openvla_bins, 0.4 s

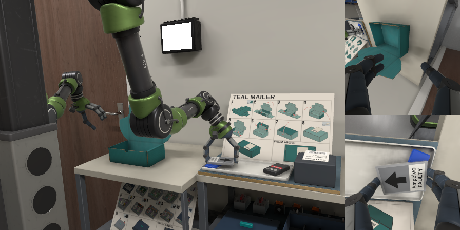R 196 174 1168, 6 99 16, -94 0 35, 95, tips 0 -56 146, 12 56 147, -12 57 147. L -361 34 1424, 68 73 2, -60 55 58, 79, tips 0 49 145, 12 -47 147, -12 -48 147. Base. Camera 418, -6 -99 -16

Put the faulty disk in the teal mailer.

126 114 126 128 128 128 162 128 128 128 128 128 128 128 128 128 128 128 128 128 128 128 162 128 128 128 128 128 128 128 128 128 128 128 128
